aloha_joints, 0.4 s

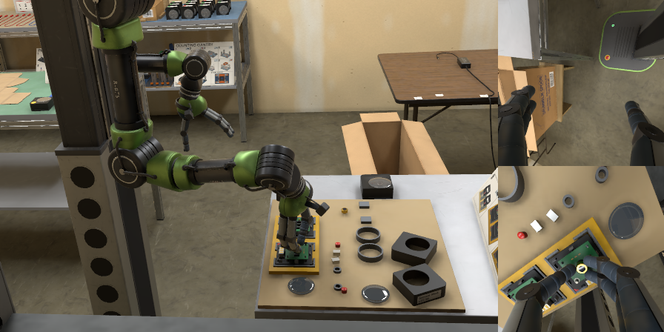R joints 18 -9 111 39 -92 106, 423 -263 988, 0 -1 -100, -49 -87 1, 11, tips 0 -16 145, 12 12 146, -12 12 146. L joints 0 -57 145 0 -108 0, 136 220 1031, 34 0 -94, -94 0 -34, 126, tips 0 75 145, 12 -74 147, -12 -74 147. Torso joints 811. Base. Camera 489 -1396 1762, -13 88 -45, 99 11 -6
[0.005, -0.992, 2.524, 0.000, -1.886, -0.008, 1.00, 0.000, 0.075, 0.145, 0.012, -0.074, 0.147, -0.012, -0.074, 0.147, 0.319, -0.151, 1.935, 0.675, -1.611, 1.845, 0.09, 0.000, -0.016, 0.145, 0.012, 0.012, 0.146, -0.012, 0.012, 0.146, 0.811, 0.000, 0.000, 0.000]

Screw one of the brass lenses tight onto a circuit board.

[0.008, -0.993, 2.524, -0.001, -1.885, -0.011, 1.00, 0.000, 0.075, 0.145, 0.012, -0.074, 0.147, -0.012, -0.074, 0.147, 0.323, -0.082, 1.870, 0.717, -1.848, 1.568, 0.00, 0.000, -0.008, 0.142, 0.012, 0.006, 0.145, -0.012, 0.005, 0.144, 0.811, 0.000, 0.000, 0.000]
